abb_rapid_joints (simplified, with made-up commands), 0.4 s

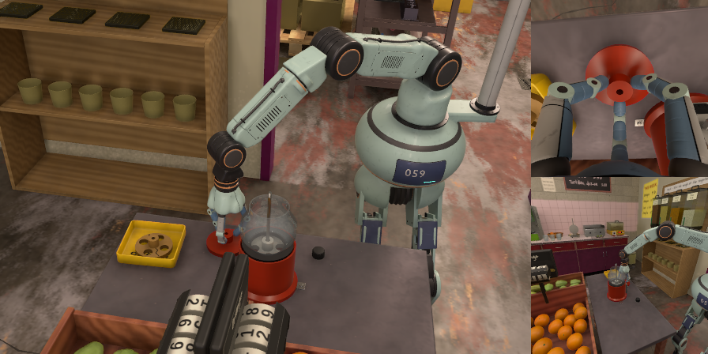R joints 58 64 62 7 50 -108, 318 -555 799, -1 0 -100, 69 72 -1, 34, tips 0 -25 146, 22 13 146, -21 13 146. Torso joints 292. Camera 1507 -501 1786, -83 3 -56, 1 100 3
MoveAbsJ [57.9,64.5,62.1,6.9,49.9,-108.2], v10, fine, tool0;
g_MoveTo 33.6;
Set_thumb [0.0,-24.7,146.2];
Set_index [21.6,12.8,146.3];
Set_middle [-21.2,12.5,146.4];
Set_torso [292.4];

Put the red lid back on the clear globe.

MoveAbsJ [58.0,63.8,62.6,6.9,50.2,-108.2], v10, fine, tool0;
g_MoveTo 13.9;
Set_thumb [0.0,-9.7,140.6];
Set_index [3.3,2.3,137.9];
Set_middle [-1.9,1.1,137.6];
